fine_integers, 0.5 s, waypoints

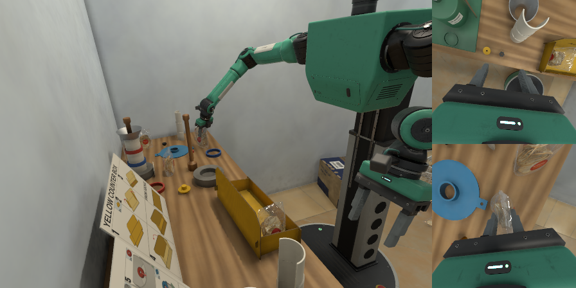R 498 -675 85, 18 -32 -93, -87 -50 0, 29. L 415 439 257, 30 2 -95, 5 -100 0, 69. Base. Camera 796 699 621, -25 -88 -40, -95 30 -8
49806,-67511,8474,25239,-14580,4740,2904,41505,43855,25730,-30965,-747,-4726,6873,0,0,0

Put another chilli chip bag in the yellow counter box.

49846,-60795,14687,26197,-13155,5010,2364,41470,43825,25770,-30970,-748,-4739,6873,6,-5,-3
